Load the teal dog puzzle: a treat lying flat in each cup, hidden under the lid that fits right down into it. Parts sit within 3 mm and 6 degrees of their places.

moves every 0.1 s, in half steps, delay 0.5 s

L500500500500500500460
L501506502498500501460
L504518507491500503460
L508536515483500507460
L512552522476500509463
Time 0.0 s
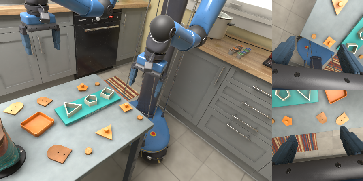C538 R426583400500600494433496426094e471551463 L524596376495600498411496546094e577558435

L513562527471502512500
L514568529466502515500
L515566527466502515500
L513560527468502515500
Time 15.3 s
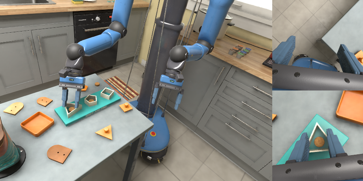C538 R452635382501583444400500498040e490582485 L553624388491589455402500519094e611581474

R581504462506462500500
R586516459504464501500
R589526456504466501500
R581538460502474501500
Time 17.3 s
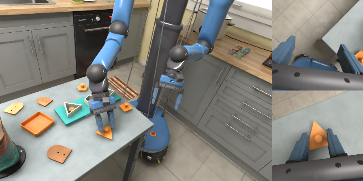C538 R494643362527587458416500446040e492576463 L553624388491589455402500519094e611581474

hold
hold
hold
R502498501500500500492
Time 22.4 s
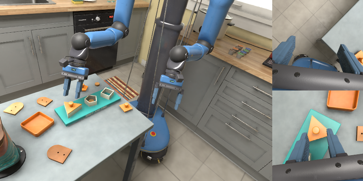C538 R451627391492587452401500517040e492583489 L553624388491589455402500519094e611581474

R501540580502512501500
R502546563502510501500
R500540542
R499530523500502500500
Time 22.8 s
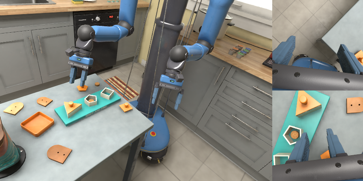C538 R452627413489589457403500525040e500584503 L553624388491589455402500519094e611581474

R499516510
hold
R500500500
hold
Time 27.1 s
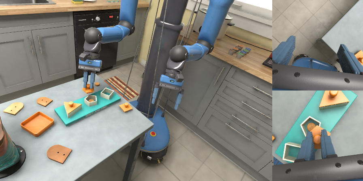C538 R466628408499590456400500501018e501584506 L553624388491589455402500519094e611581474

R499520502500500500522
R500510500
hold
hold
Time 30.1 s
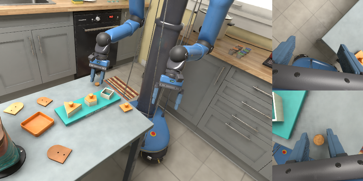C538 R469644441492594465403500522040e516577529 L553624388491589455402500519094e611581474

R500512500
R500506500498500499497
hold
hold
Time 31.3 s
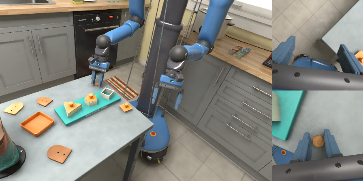C538 R469647441492594466403500522030e516578528 L553624388491589455402500519094e611581474

R501470498500500500497
R504450495500498500496
R510438488500492500509
R518440476500484500500
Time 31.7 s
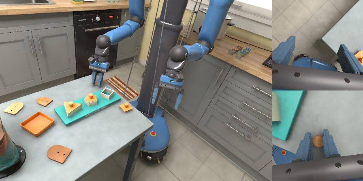C538 R469647441492593465403500522025e516578528 L553624388491589455402500519094e611581474

R526450464500478500500
R533468454500472500500
R537484447501470498500
R537498448501472498500
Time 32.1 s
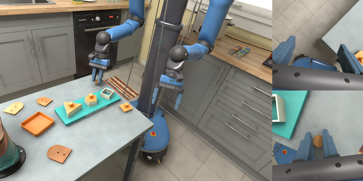C538 R469641441492593465402500522024e516577529 L553624388491589455402500519094e611581474

R532504456498474499500
R525504466498480499500
R517502478500488500500
R509500490
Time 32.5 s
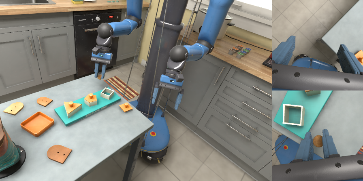C538 R475630434497593465400499506024e510579527 L553624388491589455402500519094e611581474

hold
R500500500
hold
R501500498
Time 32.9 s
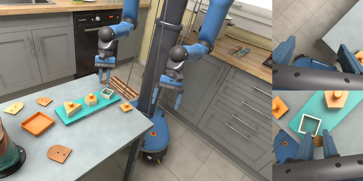C538 R482630424504593465401500487024e505581520 L553624388491589455402500519094e611581474

R508502488
R516508476
R519518470
R519526472
R512528483
R504522495498500499516
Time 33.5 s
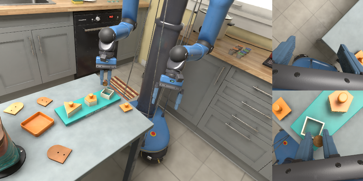C538 R483630422505593465401500485024e504582519 L553624388491589455402500519094e611581474

R500512500
R499504502
hold
hold
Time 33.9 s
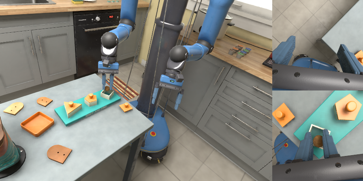C538 R487634416505594465401500485024e501583515 L553624388491589455402500519094e611581474

hold
hold
hold
hold
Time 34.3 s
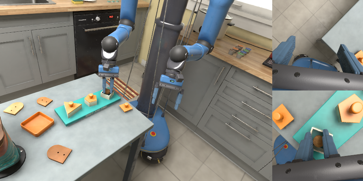C538 R487638416505593464401500485024e501583515 L553624388491589455402500519094e611581474

R500484500
R502468499
R511454493498496499500
R522448488494492498500
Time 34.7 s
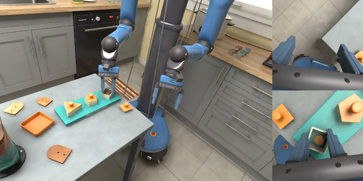C538 R487638416505593464401500485040e501583515 L553624388491589455402500519094e611581474

R537462480490488497500
R555486471489482497500
R570510463489478497500
R577528461489478497500
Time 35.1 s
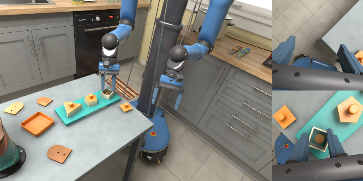C538 R488633416505593464401500484040e501583515 L553624388491589455402500519094e611581474

R569540467492480498500
R554548475498486499500
R536542484
R519530491501498498500
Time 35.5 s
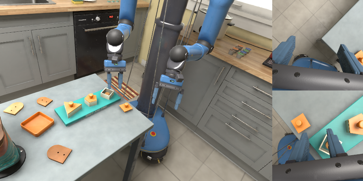C538 R498627410511590458404500473040e500583514 L553624388491589455402500519094e611581474

R507516496
hold
hold
hold
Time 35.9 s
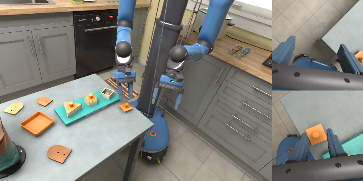C538 R511636403517589457408499462040e498583509 L553624388491589455402500519094e611581474

R500512500
R499524502
R499526502
R500522500
R500514500
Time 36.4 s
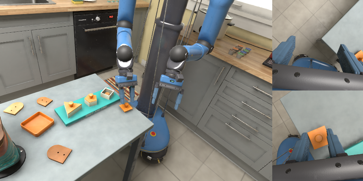C538 R513639402518588457408500461040e498583507 L553624388491589455402500519094e611581474

R500504500
hold
R500498500498500499473
hold
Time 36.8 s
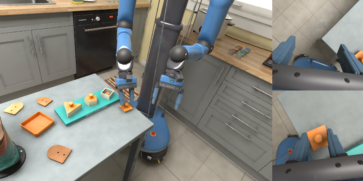C538 R513643403518589457408500461040e498583507 L553624388491589455402500519094e611581474

hold
R500500500
hold
hold
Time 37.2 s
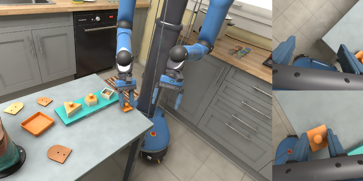C538 R513645403518588457408500461040e498583507 L553624388491589455402500519094e611581474

R500498500
R500484500500500500493
R499466502
R494446506502496501504
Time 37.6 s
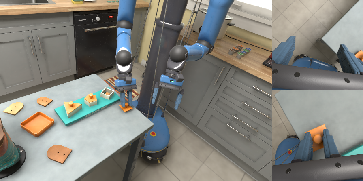C538 R513645403519588456408500461020e498583507 L553624388491589455402500519094e611581474

R488432513502490501500
R480436525500482500500
R470452537500474500500
R461470545500468500500
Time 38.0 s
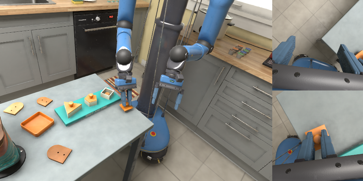C538 R513642403519588456408500461018e498583508 L553624388491589455402500519094e611581474

R455486551500466500500
R455498553500464500500
R455506553500464500500
R455508553501468502500
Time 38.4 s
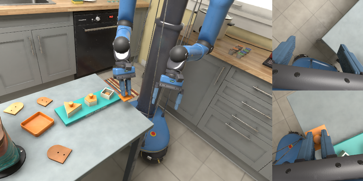C538 R509629407523588459412500452018e498583510 L553624388491589455402500519094e611581474

R458508548501472502500
R468506536500478500500
R478504525500486500500
R488502513
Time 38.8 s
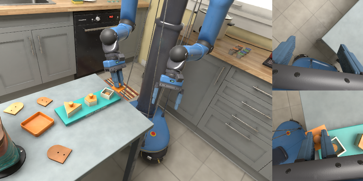C538 R500626418533588466428500431018e502583514 L553624388491589455402500519094e611581474

R496500505502498501500
hold
hold
R495502482
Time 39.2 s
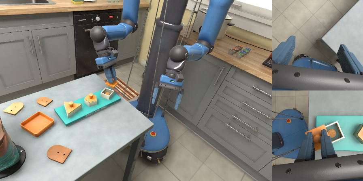C538 R492628427539588472442500418018e505582515 L553624388491589455402500519094e611581474

R490506464
R489510455
R489516455
R492520470
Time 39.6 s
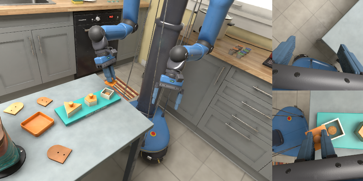C538 R491628428539588474444500417018e505582514 L553624388491589455402500519094e611581474

R497520491
R500520500
R499520502500502500522
hold
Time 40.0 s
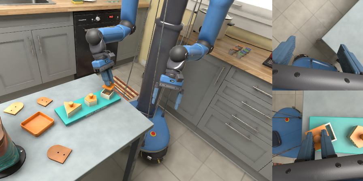C538 R489630421539588474444500417018e502583508 L553624388491589455402500519094e611581474

hold
R500500500
hold
hold
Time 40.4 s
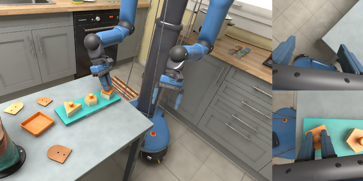C538 R488634418539588474444500417018e500584505 L553624388491589455402500519094e611581474

hold
R500500500
hold
hold
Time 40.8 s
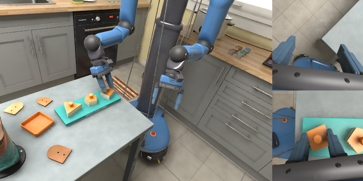C538 R488635418539588474443500418040e501584505 L553624388491589455402500519094e611581474

R500486500
R501468502500500500540
R502452513500500500540
R504442526500500500540
R508444549500500500540
R513452569500498500537
R513464573
